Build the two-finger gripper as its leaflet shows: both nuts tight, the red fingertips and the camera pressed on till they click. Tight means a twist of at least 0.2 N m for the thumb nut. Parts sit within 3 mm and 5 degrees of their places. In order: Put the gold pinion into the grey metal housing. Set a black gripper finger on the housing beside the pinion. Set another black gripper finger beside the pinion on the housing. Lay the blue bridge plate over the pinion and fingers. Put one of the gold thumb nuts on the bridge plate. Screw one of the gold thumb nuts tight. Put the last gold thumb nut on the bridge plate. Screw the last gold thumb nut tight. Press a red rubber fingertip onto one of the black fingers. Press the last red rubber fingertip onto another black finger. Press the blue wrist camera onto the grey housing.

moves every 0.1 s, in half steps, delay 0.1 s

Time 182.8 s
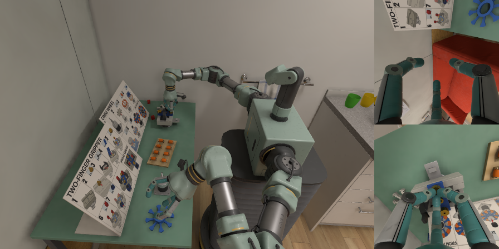C538 R479697537500600500417500445004t500489646i508504646m492505646e547643555 L483652343431570484557567547059t500538646i532481647m468481647e544634289

R504510500500562498500t500500501
R504510500500530500500
Ri501502501
hold
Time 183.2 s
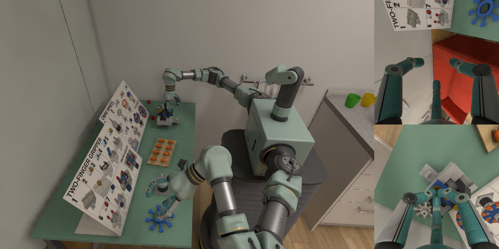C538 R479697537500600500401500486003t500491647i508506647m491505647e547645555 L483652343431570484557567547059t500538646i532481647m468481647e544634289

hold
R502502500500474498500
R502494500500442498500t500498500i502501500
R502492500500404498500
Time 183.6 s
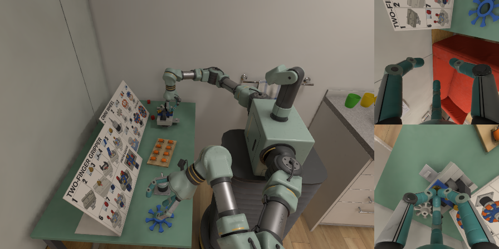C538 R479697537500600500401500484003t500491647i508506647m491505647e547645555 L483652343431570484557567547059t500538646i532481647m468481647e544634289

R504492500500380500500i502499500m499500500
R504494500500366500500i500499500m501500500
R504496500500362500500t500501500m501501499e500478498
R502496500500362500500i499499500
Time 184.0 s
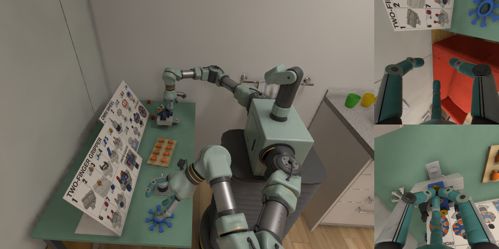C538 R479696537501600500434500425006t500489647i510506647m490504647e547642555 L483652343431571484557567547059t500538646i532481647m468481647e544634289

R502498498500362500500
R502498498500362500500
R502498498500362500500
R502496500500362500500
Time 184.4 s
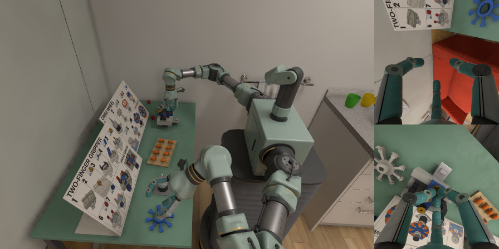C538 R479696537500600500514500401005t500490647i509505647m491505646e547638555 L483652343431570484557567547059t500538646i532481647m468481647e544634289

R502496500500362500500
R502496500500362500500
R502498500500362500500
R502498500500362500500
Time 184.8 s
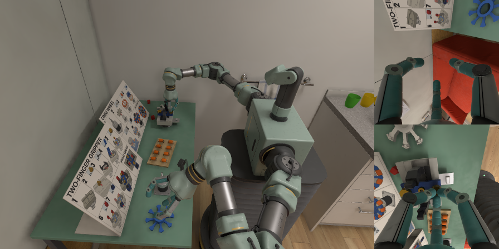C538 R479696537500600500584500446005t500490647i509505647m491505646e548636555 L483652343431570484557567547059t500538646i532481647m468481647e544634289

R502498500500362500500
R502496498500362500500
R504496500500362500500
R504496500500360500500
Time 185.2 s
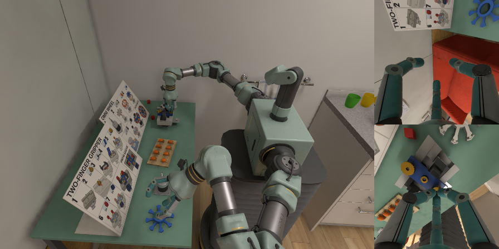C538 R479696537500600500596500529005t500490647i509505647m491505646e548634555 L483652343431570484557567547059t500538646i532481647m468481647e544634289

R502498500500364500500
R502500500500380500500
R502504498500408500500
R502508500500470500500
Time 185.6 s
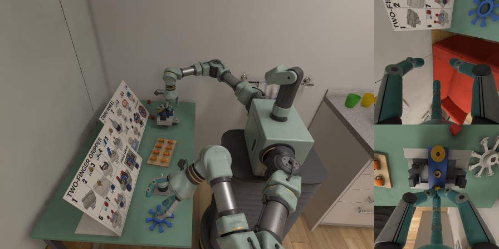C538 R479696537500600500543500590005t500490647i509505647m491505646e548632555 L483652343431570484557567547059t500538646i532481647m468481647e544634289

R502510498500532500500
R502510500498590500500e496506498
R504510500498620500500t500499500e494508498
R504510502500636498500e494514498
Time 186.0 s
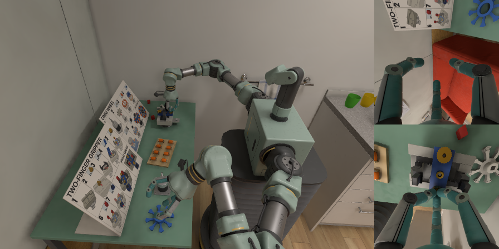C538 R479697537499600500546500589003t500491646i509505646m491506646e548632555 L483652343431570484557567547059t500538646i532481647m468481647e544634289

R504510500500640498500t500498501e494516498
R504510500500642498500m500499501e494516498
R504510500500642500500t500498501e498516500
R504510500500642500500i500502501e496522500
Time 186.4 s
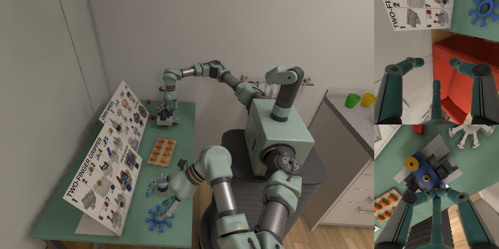C538 R479697537499600500597501525003t500491646i509504646m492505646e548634555 L483652343431570484557567547059t500538646i532481647m468481647e544634289

R504510500500642500500e496524500
R502510500498642498500t500498501m498500501e494522498
R502510500498642498500i500503501e496518498
R502510500500640498500t500498501
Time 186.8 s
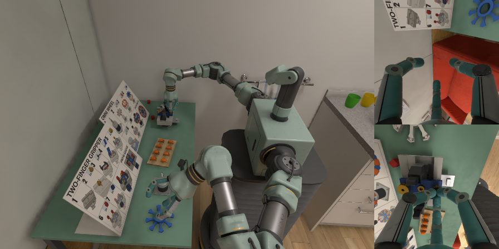C538 R479697537499600501581501442003t500490646i509503646m492505646e548636555 L483652343431570484557567547059t500538646i532481647m468481647e544634289

R504510500500640500500i500504501
R504510500500642500500m497500501
R504510500498642500500i499505501
R504510500498642498500
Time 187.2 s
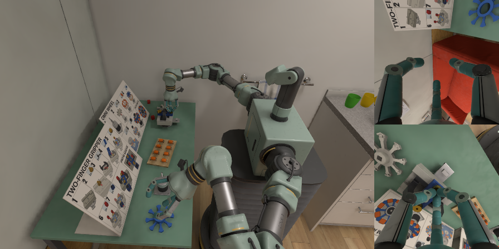C538 R479697537499600501509501400003t500490646i509504646m492505646e547639555 L483652343431570484557567547059t500538646i532481647m468481647e544634289

R504510500498640498500t500498501
R504510500500642498500
R504510500500638498500i501503502m497501502
R504510500500622500500
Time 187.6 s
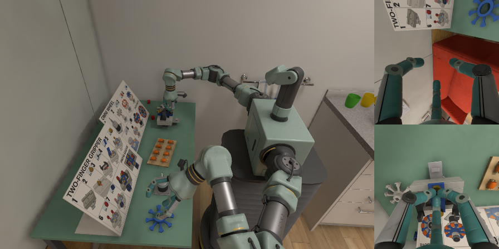C538 R479697537500600500430500428003t500490646i508506646m492504646e547642555 L483652343431570484557567547059t500538646i532481647m468481647e544634289

R504510500498598500500i502502502
R504510500500562500500t500498502
Ri503503502
R504510500500510498500
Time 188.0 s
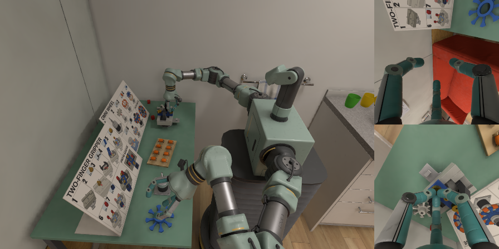C538 R479697537499600500402499480003t500490646i507505646m491504647e547644555 L483652343431570484557567547059t500538646i532481647m468481647e544634289

Ri504502501m497502501
Rt500497501
R502510500500498500500
R502502500500472500500t500496501i504501501
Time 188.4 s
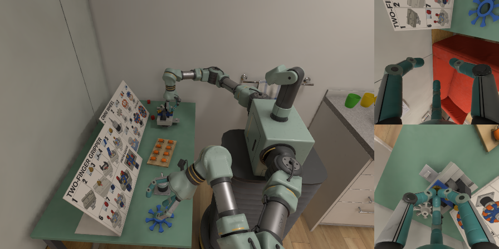C538 R479697537500600500401500487004t500491647i508506647m491505647e547644555 L483652343431570484557567547059t500538646i532481647m468481647e544634289

R502494500500442500500
R502492500500406498500i504500502
R504492500500382500500i501499501m499501501
R504494500500368500500t500502500i499498500m501500500
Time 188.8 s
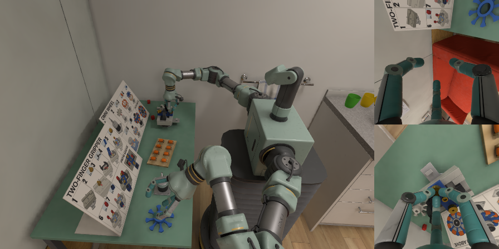C538 R479697537500600500409500458009t500487647i511507647m489506647e547643555 L483652343431571484557567547059t500538646i532481647m468481647e544634289

R504496500500362500500t500503499i497498499m502499499
R502496500500362500500
R502496498500362500500m502499499
R502498498500362500500
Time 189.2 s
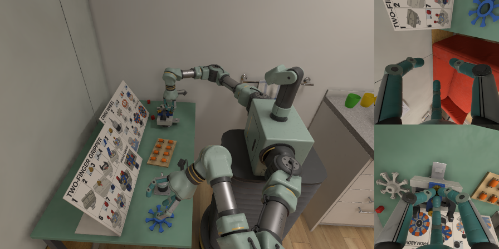C538 R479696537500600500471500404006t500489647i510505647m490506647e547640555 L483652343431570484557567547059t500538646i532481647m468481647e544634289

R502498500500362500500
R502498500500362500500
R502496500500362500500e498478496
R502496498500360500500
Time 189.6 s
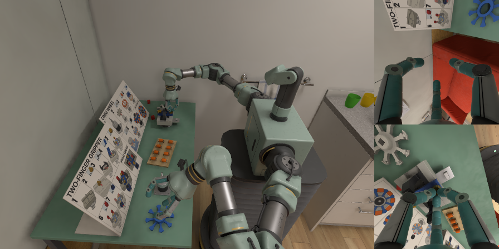C538 R479696537500600500554500416005t500490647i509505647m491505647e548638555 L483652343431570484557567547059t500538646i532481647m468481647e544634289

R502496500500360500500
R502498500500362500500
R502498500500362500500
R502496500500362500500
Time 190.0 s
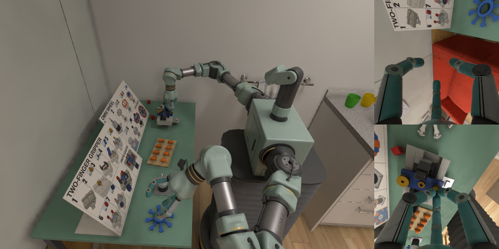C538 R479696537500600500599500486005t500490647i509505647m491505647e548634555 L483652343431570484557567547059t500538646i532481647m468481647e544634289

R502496500500362500500
R502496500500362500500
R504498498500366500500
R502500500500380500500
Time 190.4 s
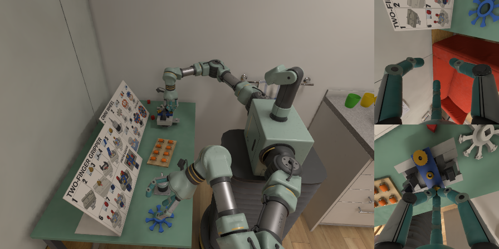C538 R479696537500600500575500566005t500490647i509505647m491505647e548632555 L483652343431570484557567547059t500538646i532481647m468481647e544634289

R502502500498408500500
R502508500498470500500
R502512498500532500500
R504510498500588500500
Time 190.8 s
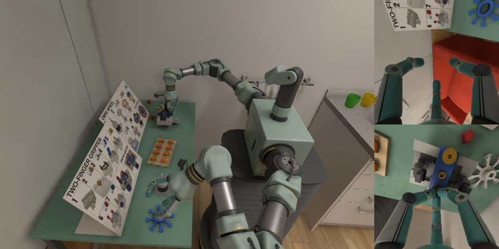C538 R479697537500600499526500597004t500490647i509505647m491505647e548631555 L483652343431570484557567547059t500538646i532481647m468481647e544634289

R504510500500620500500
R504510500500636500500i500501500
R504510500500640498500
R504510500500642498500t500499500
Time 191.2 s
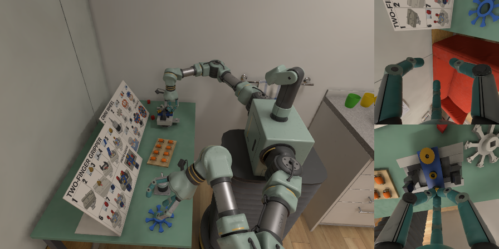C538 R479697537499600500578501563003t500490646i509504646m492506646e548633555 L483652343431570484557567547059t500538646i532481647m468481647e544634289

R504510500498642498500m498499501
R504510500500642500500e494512498
R504508500500640500500t500499501i499502501
R504508500500640500500t500499501i499503501
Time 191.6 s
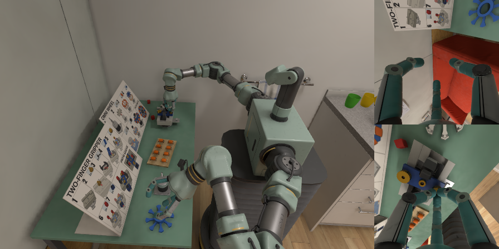C538 R479697537500600500600500492004t500490646i510504646m492506646e548636555 L483652343431570484557567547059t500538646i532481647m468481647e544634289

R504508500498642500500m497499501
R504510500498642500500
R502510498500642498500i499504501m497499501
R502510498500640498500
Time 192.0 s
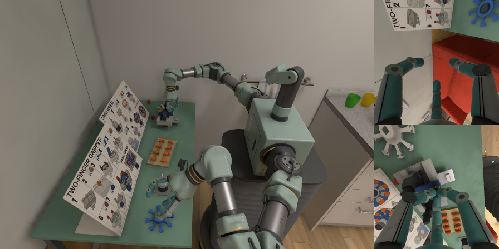C538 R479697537499600500549501413004t500490646i509504646m492505646e548638556 L483652343431570484557567547059t500538646i532481647m468481647e544634289

R502508498500640498500t500498501i499504501
R504508500498640500500
R504508500498642500500
R504510500498642500500
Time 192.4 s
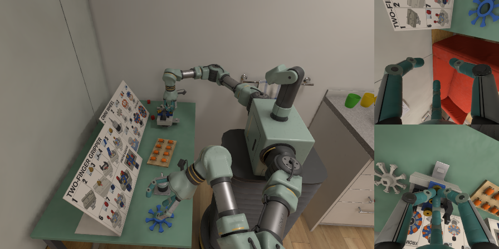C538 R479697537500600501467501406004t500490646i508505646m491504646e547640555 L483652343431570484557567547059t500538646i532481647m468481647e544634289

R504510500500638498500m498501501
R504510500500622498500i501502501
R502510500500598500500
R504510500500562500500i502502502m498501502
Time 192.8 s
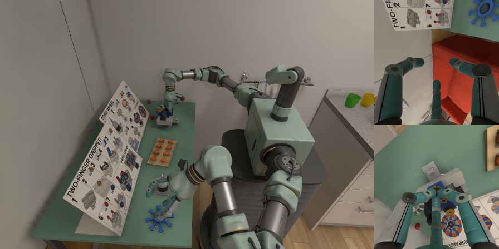C538 R479697537500600500408500461004t500490646i507506646m491504646e547643555 L483652343431570484557567547059t500538646i532481647m468481647e544634289

hold
hold
Rt500499501i503502501m498502501
hold
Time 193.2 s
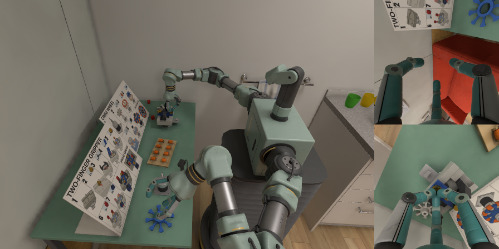C538 R479697537500600500401500487004t500490647i507506646m491504647e547645555 L483652343431570484557567547059t500538646i532481647m468481647e544634289

R504508500498498498500
R502502500500474498500
R502494500500442500500i503500502
R502492500500406500500
R504492500500382500500i503500501e500478498
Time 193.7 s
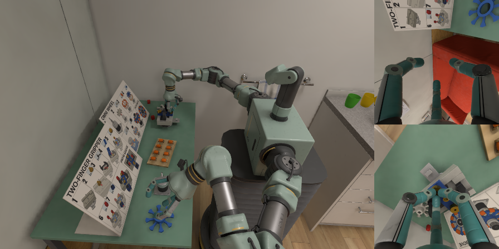C538 R479697537500600500406500466006t500489647i509507647m490505647e547644555 L483652343431571484557567547059t500538646i532481647m468481647e544634289

R504494500500368500500i500499500m501500500e498476498 Le498500502
R504496498500362500500t500501499i499499499m502499499
R502498498500362500500i498499499
R502496498500362500500
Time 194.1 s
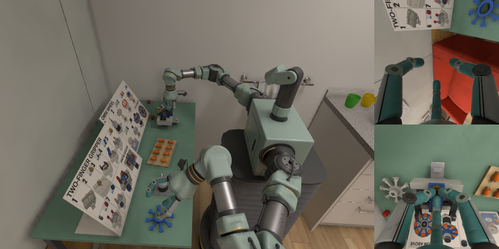C538 R480697537500600500461500408006t500489647i510506648m490505647e547640555 L483652343431570484557567547059t500538646i532481647m468481647e544634289

R502496500500362500500
R502498500500360500500
R502496500500362500500
R502496500500362500500
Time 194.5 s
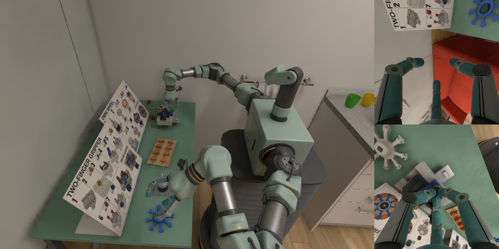C538 R479696537500600500534500406005t500490646i509505647m491505647e548637555 L483652343431570484557567547059t500538646i532481647m468481647e544634289

R502496500500362500500
R502498500500362500500
R502498500500362500500
R502498498500362500500
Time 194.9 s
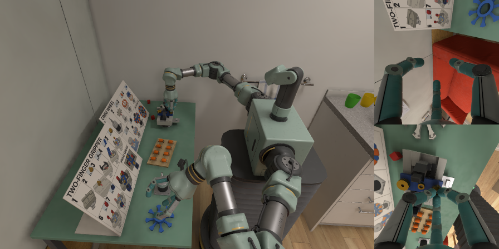C538 R479696537500600500597500475005t500490646i509505647m491505647e548635555 L483652343431570484557567547059t500538646i532481647m468481647e544634289

R502498500500360500500
R502496498500360500500
R504496500500362500500
R504496500500366500500
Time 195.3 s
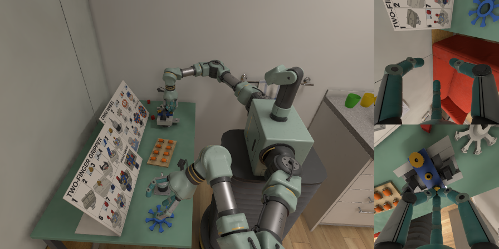C538 R479696537500600500581500558005t500490646i509505647m491505647e548633555 L483652343431570484557567547059t500538646i532481647m468481647e544634289

R502500500498382500500
R502504500500408500500
R502508498500470500500
R502512498500532500500e498504498
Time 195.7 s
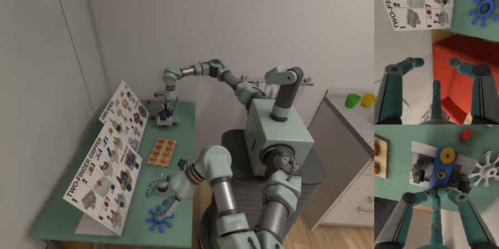C538 R479697537500600500526500596005t500490646i509506647m491505647e548632555 L483652343431570484557567547059t500538646i532481647m468481647e544634289

R502510500500588500500e496508498
R504510500500620500500e494510498
R504510500500636500500
R504510500498640500500
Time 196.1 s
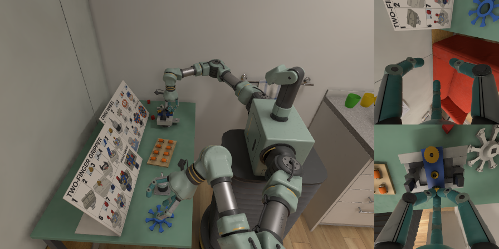C538 R479697537499600500563500578004t500490646i509505646m492506646e547632555 L483652343431570484557567547059t500538646i532481647m468481647e544634289

R504510500498640500500
R504510500498642498500t500499501m499499501
R502510500500642498500
R502510500500642498500
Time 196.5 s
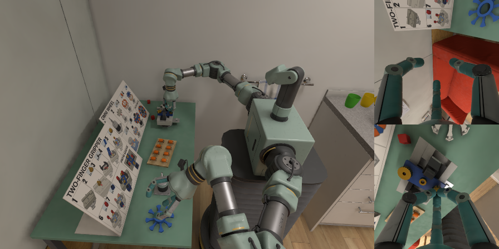C538 R479697537499600500600501492004t500490646i509504646m492506646e548634555 L483652343431570484557567547059t500538646i532481647m468481647e544634289

R502510500500642500500m498499501
R504510500500642500500
R504510500500640500500
R502510500498640498500m497499501
